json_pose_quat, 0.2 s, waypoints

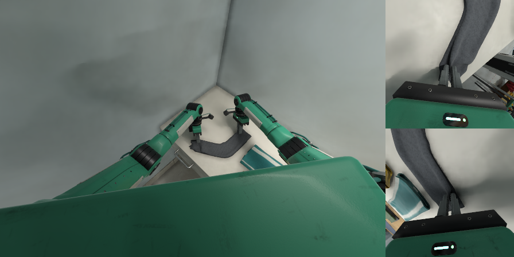R 540 -374 828, -43 -4 -90, 90 10 -43, 7. L 516 -103 827, -43 -6 -90, -90 8 42, 7. Base. Camera 125 -13 1610, 52 -8 -85, -14 -99 0
{"right": {"position": [0.540, -0.374, 0.828], "rotation": [0.148, -0.652, -0.726, 0.162], "gripper": 0.007}, "left": {"position": [0.516, -0.103, 0.827], "rotation": [0.180, 0.666, -0.712, -0.127], "gripper": 0.007}, "base": [0.000, 0.000, 0.000]}

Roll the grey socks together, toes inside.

{"right": {"position": [0.551, -0.373, 0.824], "rotation": [0.145, -0.653, -0.726, 0.159], "gripper": 0.023}, "left": {"position": [0.527, -0.101, 0.824], "rotation": [0.178, 0.667, -0.713, -0.124], "gripper": 0.023}}
